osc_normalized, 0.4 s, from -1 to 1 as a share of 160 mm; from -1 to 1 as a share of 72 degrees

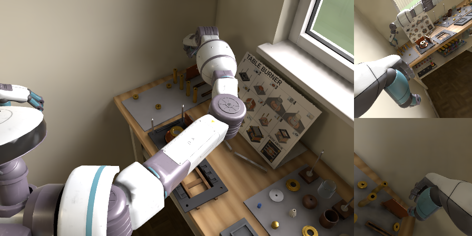R 1009 -456 144, 26 -22 -94, 81 58 8, 22, tips 21 37 153, 34 79 154, 9 79 154. L 502 170 257, 1 0 -100, -49 87 0, 58, tips 21 -19 153, 30 -97 154, 6 -97 155. Base. Camera -247 -382 1100, 66 1 -75, 1 -100 0

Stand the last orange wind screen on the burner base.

[0.017, -0.005, -0.068, -0.003, 0.001, 0.001, 0.63, 0.000, 0.000, 0.000, 0.000, 0.000, 0.000, 0.000, 0.000, 0.000, 0.000, 0.000, 0.000, 0.000, 0.000, 0.000, 0.03, 0.000, 0.000, 0.000, 0.000, 0.000, 0.000, 0.000, 0.000, 0.000, 0.000, 0.000, 0.000]
